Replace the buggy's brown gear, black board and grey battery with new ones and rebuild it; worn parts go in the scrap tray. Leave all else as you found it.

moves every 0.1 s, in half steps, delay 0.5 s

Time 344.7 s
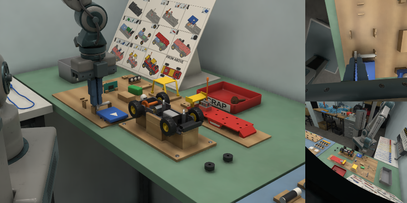C523 R460610515500600500579500562004e411482488

R597480423
R582490418500498500500
R566498421
R539510441
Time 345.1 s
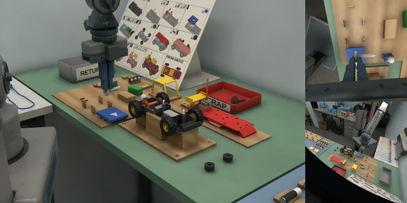C523 R470597512500600500578500562004e413479481

R518520468
R504516489
hold
hold
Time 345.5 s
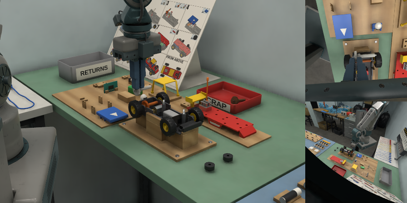C523 R491593496500600500578500563004e423480481

R500500500
R500502500502500498500
R500514502507502493500
R498524502510502488500
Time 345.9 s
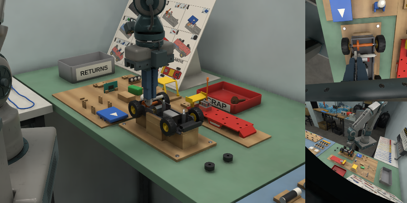C523 R496596488500600500578500563004e428481482

R498520500508502490500
R498508498503500495500
R500504498498500500500
R500504500497500505500
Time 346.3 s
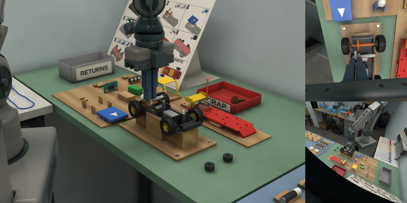C523 R496596488501600500578499563004e428481482

R500506502494500509500
R502506502492500510500
R502506502493500507500
hold
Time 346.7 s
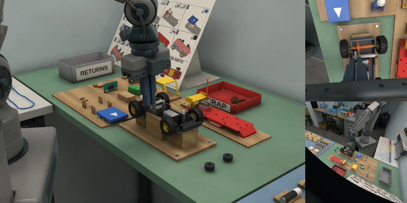C523 R496599488507600505578491562004e428480480

hold
hold
R500500500500500500511
hold
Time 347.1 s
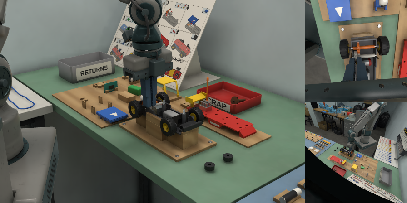C523 R496601488502600501578498562004e430483484

hold
hold
R498492500
R498478500
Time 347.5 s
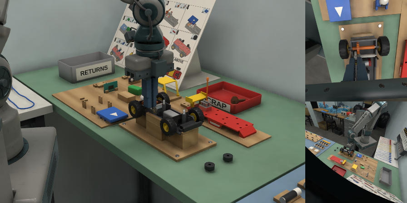C523 R496601488500600500578500562004e431483485

R487472509
R466480525
R441498542500500500540e455490491
R421516555500500500540
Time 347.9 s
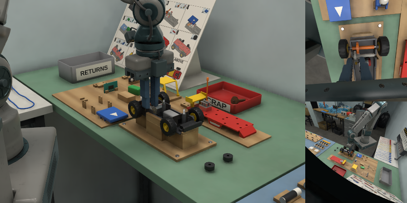C523 R496601488500600500578500562015e431483485

R420536559500500500533
R429552551
R450558537
R473548518
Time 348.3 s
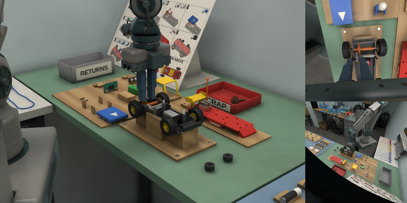C523 R494597489500600500578500562015e426481482

R491532506
R498514500
hold
hold
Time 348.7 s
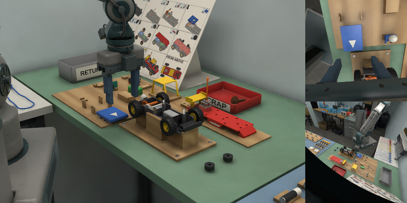C523 R477603502500600500578500562066e419481485

R500508500500498500500
R500518500
R500522500
R502520500
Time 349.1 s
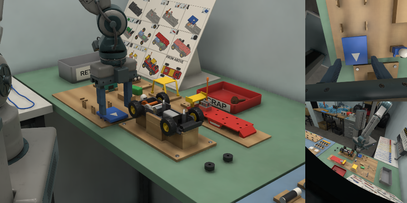C523 R473611504500600500578500562066e420484490

R500512500
R500506500500500500460
R500502500500500500460
R500500500500500500460
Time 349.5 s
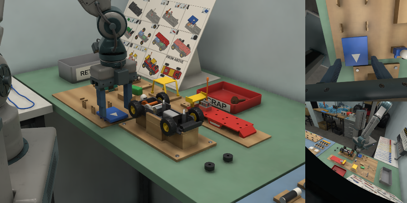C523 R473612504500600500578500563066e421485491

R500500500500500500490
R500500500500500500490
R500500500500500500490
R500496500
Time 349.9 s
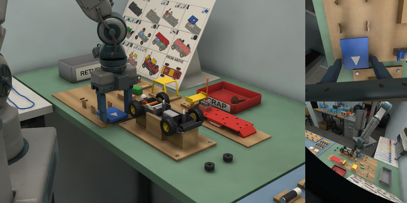C523 R474615504500600500578500563066e422486493

R500478500
R502456500
R509428496
R522408489
R551410471
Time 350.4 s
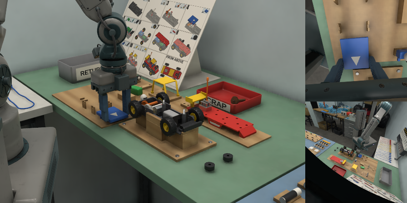C523 R474615504500600500578500563055e423486493

R581430457
R600466447498502500500
R600498447
R578518460500502500500
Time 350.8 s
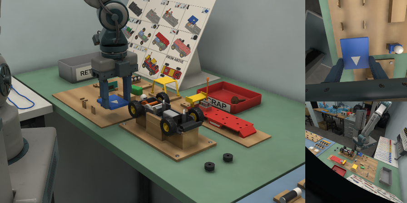C523 R475604504500600500578500563055e418482487

R548524474
R520516488
hold
hold
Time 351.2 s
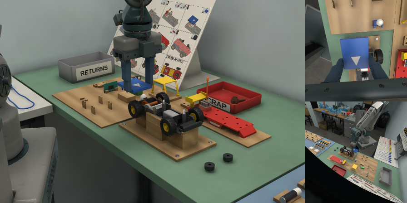C523 R492592495500600500578500562055e421480480

hold
R500508500500498500500
R500516500
R500520500500498500500
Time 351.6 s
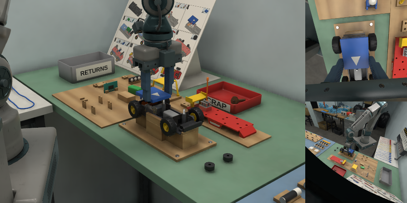C523 R501596490500600500579500562055e431484486

R500520500500498500500
R500514498
R500508500
R500512500
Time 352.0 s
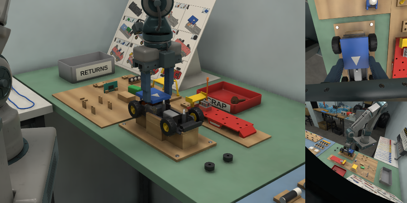C523 R501597490500600500578500562055e431484487

R500522500
R500524500
hold
R500512500
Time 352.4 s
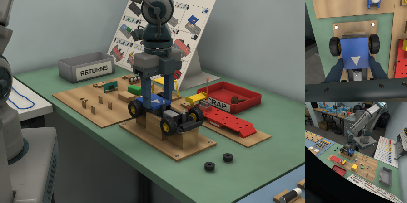C523 R501600490500600500578500563055e433486488

R500502500
R500500500
hold
hold
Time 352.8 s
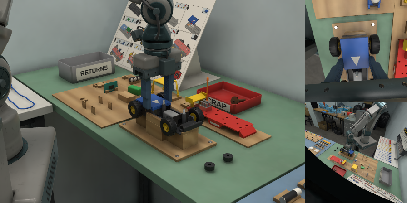C523 R501601490500600500578500563055e434486489

R500500500500500500511
hold
hold
hold
R500492500
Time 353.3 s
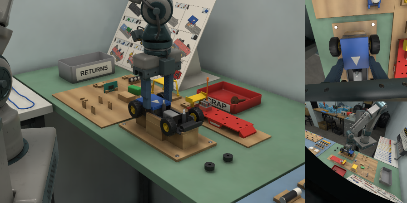C523 R501601490500600500578500563055e433486488

R500476500
R502466498500490500500
R505468495500474500500
R514474489500452500500
R525478481500428500500
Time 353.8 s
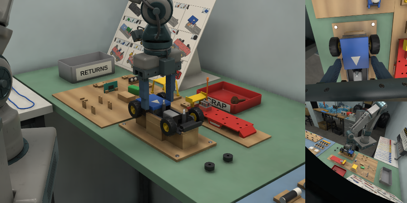C523 R501601490500600500578500563066e433486488

R531484473500412502460
R534494469500404502460
R538502468500402500460
R538506468500400500478
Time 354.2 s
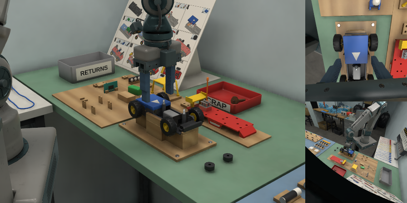C523 R501595489500600500572500570066e431483485

R535510471500406500500
R529514474502416500500
R522514479502436500500
R515516485500460500500
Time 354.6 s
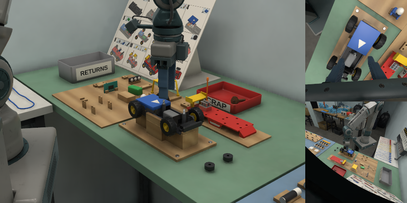C523 R507592484500600500520500598036e436482478

R509514492500480500500
hold
hold
R500500500
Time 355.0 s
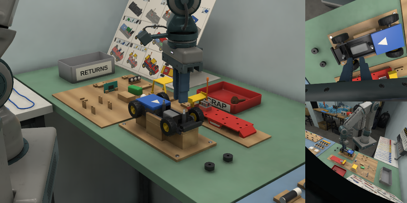C523 R515594478500600500453500588014e444483474

hold
R500506500
R500514498
R500520498
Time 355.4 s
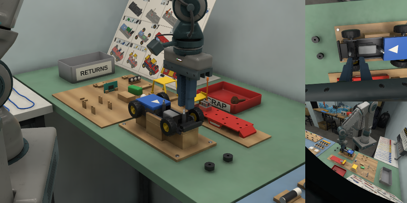C523 R517596476500600500437500578014e447484474

R500522500
R500518500
R500510500
R500502500500500500486
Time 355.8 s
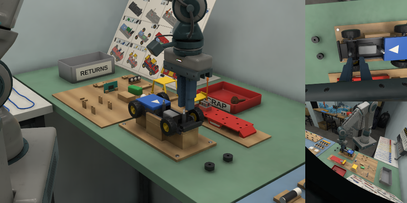C523 R517597476500600500437500578014e447485474

hold
R500500500
hold
hold
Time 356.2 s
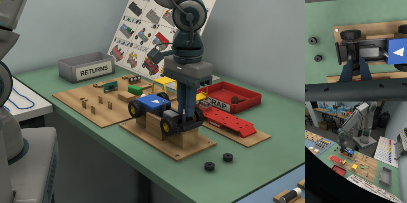C523 R517601476500600500437500578014e450486475

R500498500
R500488500
R500470500
R503454504
R510444510
R531448531
